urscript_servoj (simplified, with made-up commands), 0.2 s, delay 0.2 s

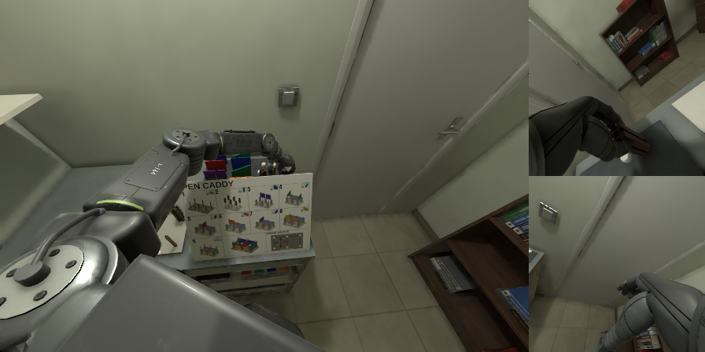R joints -22 134 45 94 111 -68 36, 526 -266 563, 0 0 -100, 100 0 0, 81, tips 13 -10 103, 18 89 104, 3 90 105, -11 90 102, -24 88 86. L joints 77 29 -106 56 123 -35 -48, 638 145 102, 0 0 -100, -55 83 0, 19, tips 13 -22 105, 20 -54 105, 5 -53 106, -8 -34 48, -18 -34 44. Torso joints 931. Base. Head 23 49. Camera 128 30 679, 61 26 -75, 39 -92 0
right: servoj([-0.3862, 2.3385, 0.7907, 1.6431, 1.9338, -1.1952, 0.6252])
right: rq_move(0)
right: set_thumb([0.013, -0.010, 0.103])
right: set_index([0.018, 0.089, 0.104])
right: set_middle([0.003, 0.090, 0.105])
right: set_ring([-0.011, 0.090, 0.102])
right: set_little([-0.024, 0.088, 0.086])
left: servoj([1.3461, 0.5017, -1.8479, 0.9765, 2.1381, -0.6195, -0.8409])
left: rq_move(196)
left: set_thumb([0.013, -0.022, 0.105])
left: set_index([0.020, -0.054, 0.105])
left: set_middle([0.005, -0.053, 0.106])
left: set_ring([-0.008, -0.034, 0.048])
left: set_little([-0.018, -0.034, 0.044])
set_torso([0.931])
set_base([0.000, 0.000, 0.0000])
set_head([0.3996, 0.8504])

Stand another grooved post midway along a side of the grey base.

right: servoj([-0.3848, 2.3390, 0.7912, 1.6430, 1.9345, -1.1965, 0.6253])
left: servoj([1.4924, 0.8021, -1.9406, 1.3374, 2.1038, -0.6025, -0.7788])
left: rq_move(243)
left: set_thumb([0.015, -0.039, 0.100])
left: set_index([0.019, -0.048, 0.104])
left: set_middle([0.005, -0.045, 0.102])
left: set_ring([-0.008, -0.035, 0.047])
set_base([0.000, 0.000, -0.0003])
